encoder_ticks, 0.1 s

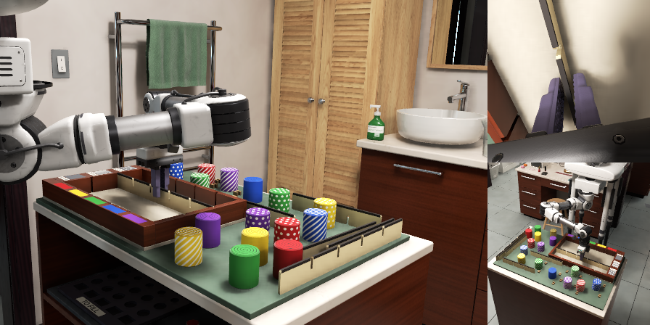R joints 35 97 -89 114 96 -88 -11, 657 171 54, 0 -1 -100, -100 0 0, 12. Torso joints 622. Base. Camera -63 -834 405, 70 69 -22, 71 -71 3
2443,3150,1033,3343,3145,1044,1927,12,622,0,0,2048

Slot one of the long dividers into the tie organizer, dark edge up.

2443,3150,1033,3343,3145,1044,1927,22,622,0,0,2048
